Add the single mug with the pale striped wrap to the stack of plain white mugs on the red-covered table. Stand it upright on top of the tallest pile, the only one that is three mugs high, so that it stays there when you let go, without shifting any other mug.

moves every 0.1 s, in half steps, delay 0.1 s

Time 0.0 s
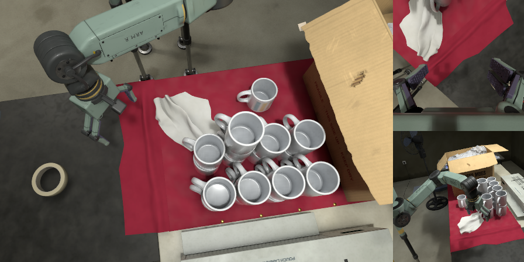C573 R448661306512598488448496415120e507617371

hold
R507500503
R517502510497500501500
R538506523495502502500
R559510535492502503500
R577512543490502502500
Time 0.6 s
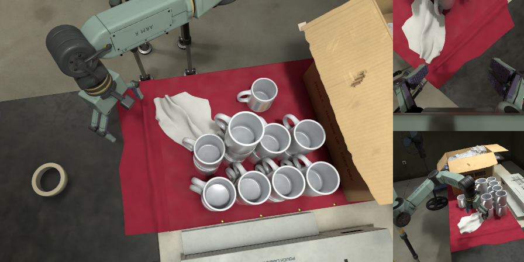C573 R453662309511598485447493415120e512618375

R590514548490502502500
R598514549489502499500
R597514547492500498500e559530595
R600516546494500495500e549530592
R601516544496500494500e541530591
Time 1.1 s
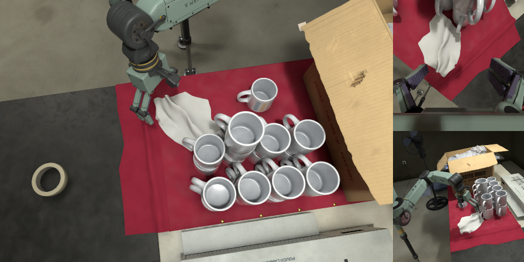C573 R480666322512596475446485417120e532626403

R600516541498500490500
R602516538498500490500
R604518537501498489500
R606518533501498489500
R605516530503498490500
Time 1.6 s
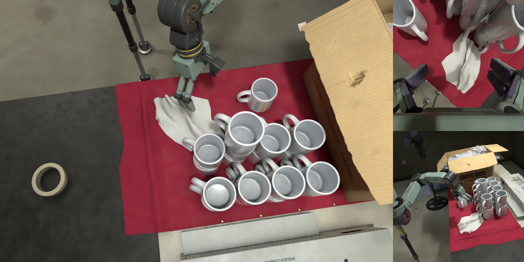C573 R507670331519595474445488417120e539631424

R607518527503496490500
R604516523505496489500
R606518520507496490500
R605518517506496492500
R597518511503498493500
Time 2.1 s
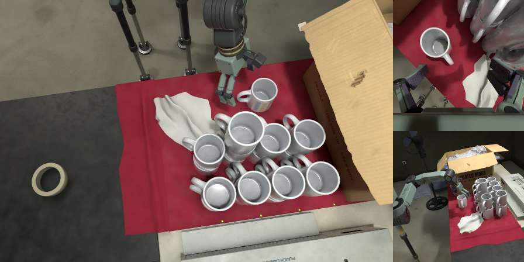C573 R535675336527594478447496415120e540634436

R582516506503498495500
R566514501504498495500
R549510499
R532506498502498496500
R519504498
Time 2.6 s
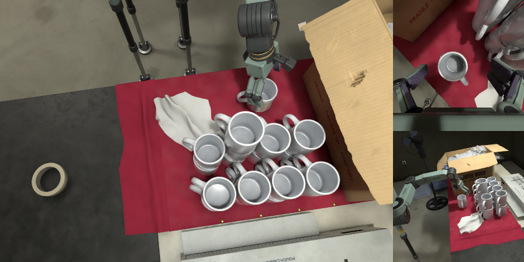C573 R551678337530593481448500415120e540636437

hold
hold
hold
hold
R495510506
R492526512500500500493e502518514
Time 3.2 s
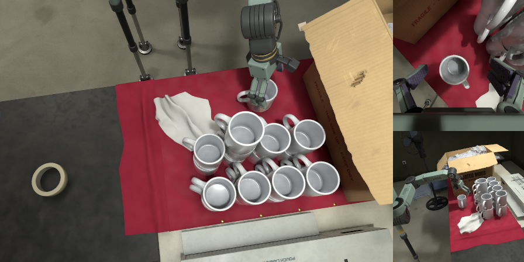C573 R552679337531593481448500415120e540636437

R490550517501500503500e504536515
R491568520501500503482e503540521
R496576513
R502568505500500500485
R507546499
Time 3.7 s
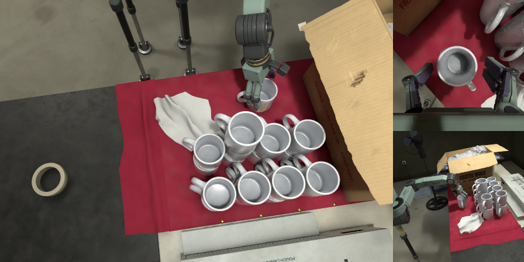C573 R550693340530594482448500415101e541645441

R505530498
R503514499
hold
hold
R500498500500500500475
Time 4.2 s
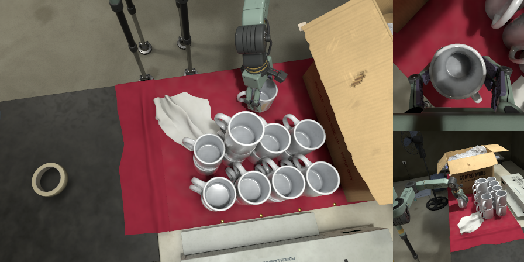C573 R551699340530594482448500415093e541647441

hold
hold
hold
hold
hold
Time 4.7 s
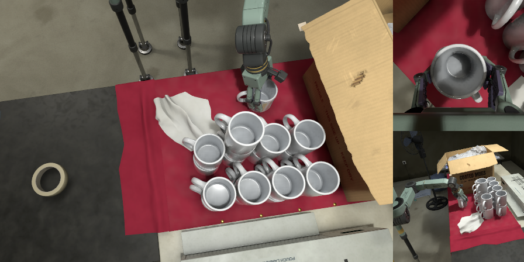C573 R551699340530594482448500415082e541647441

hold
hold
R499490497
R495474496
R492448494500502500500
R488426492
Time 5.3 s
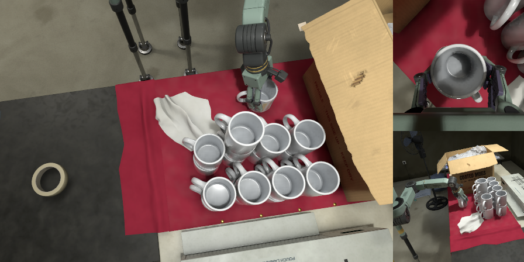C573 R550696340530594482448500415082e541644440

R487406489500506500500
R486394487500508500500
R485390484500510500500
R486388482500510500500
R487390481500512500500
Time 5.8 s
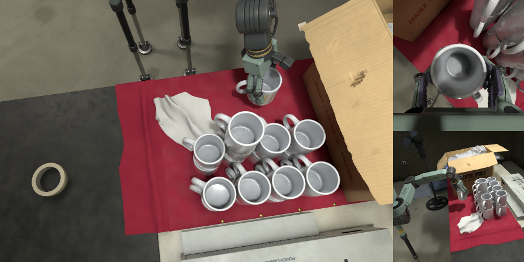C573 R547671336528594480443500418082e539631436

R489392477500512500500
R488396474500512500500
R486396469500512500500
R481396465498512499500
R480400457498512499500
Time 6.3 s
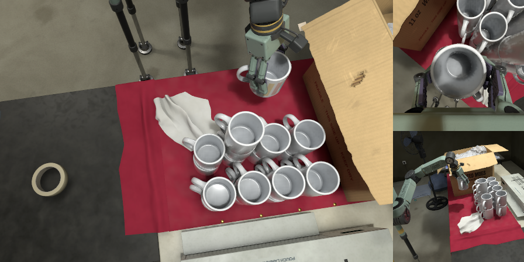C573 R543643329525594477434500425082e535617426

R476408449501512498500
R473414436501512498500e466460422
R467432425498510499500
R465452417498510499500
R462478413499508497500
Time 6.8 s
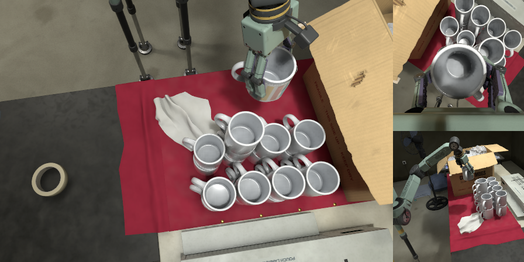C573 R536622314523594475426500432082e525607406

R460498417499506497500
R468516432
R478520449498502499500
R485520466
R492512480
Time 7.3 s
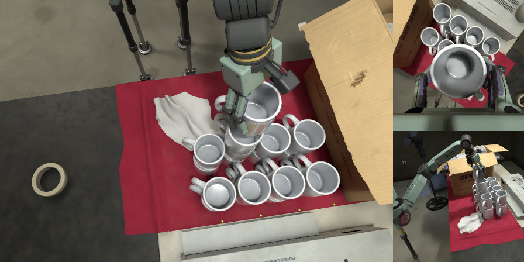C573 R527623296523594474424500435082e518607391

R495506491
R499500497
hold
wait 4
R500502500
R500506500
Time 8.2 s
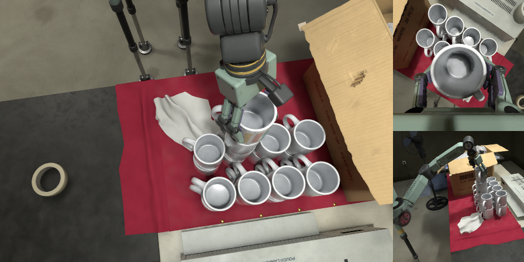C573 R526625294523594474424500435082e518608390

R502508501
R502506501
R500506500
R500506500
R500506500
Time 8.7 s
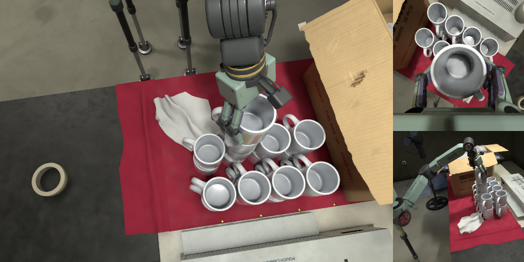C573 R526627294523594474424500435082e519609391

R500498500
hold
hold
hold
hold
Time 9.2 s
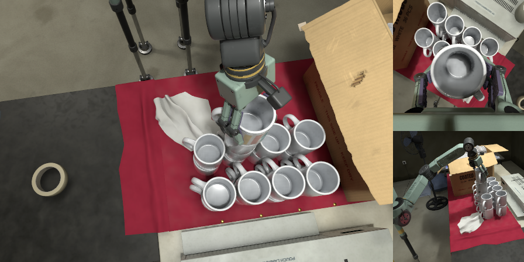C573 R526627294523594474424500435082e519609391

hold
R500500500500500500516
hold
hold
hold
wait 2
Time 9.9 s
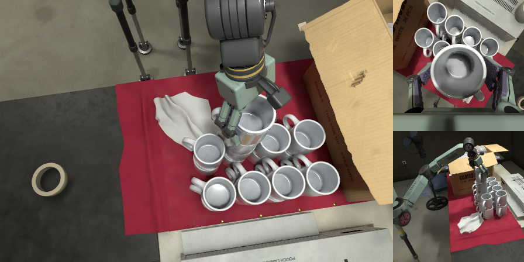C573 R526627293523594474424500435098e519609391

R499496502500500500522
R495484506
R489466513
R481442526
R472426540498500499500
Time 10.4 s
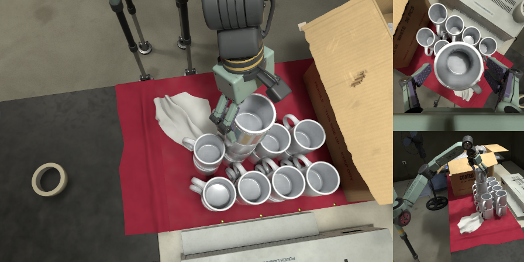C573 R524620296523594473424500435117e517606392

R461422559496500498500
R456432570496500498500
R455450571496500498500
R461468563
R474484545501500498500
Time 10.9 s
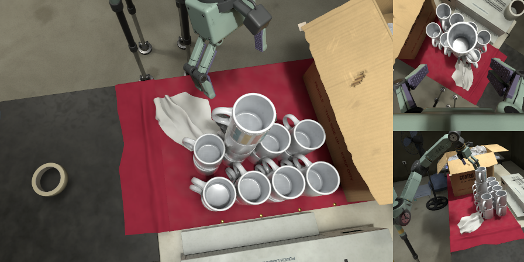C573 R514605313525592470424499435120e518598405

R483492527
R491500514
hold
hold
R501500498
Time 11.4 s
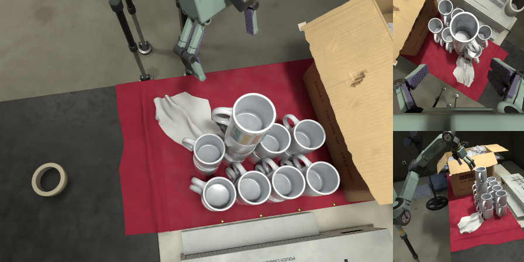C573 R512604317525592470424500436120e519597407

hold
hold
hold
hold
hold
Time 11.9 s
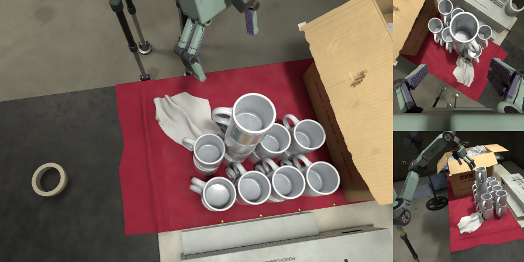C573 R512604317525592471424500436120e519597407

hold
hold
hold
hold
hold
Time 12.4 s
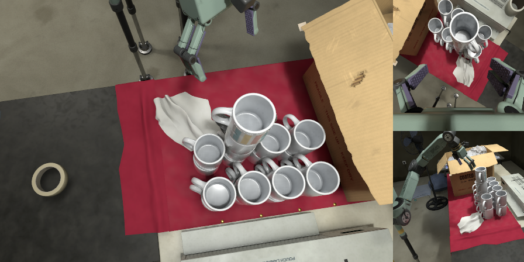C573 R512604317525592471424500436120e519597407

done
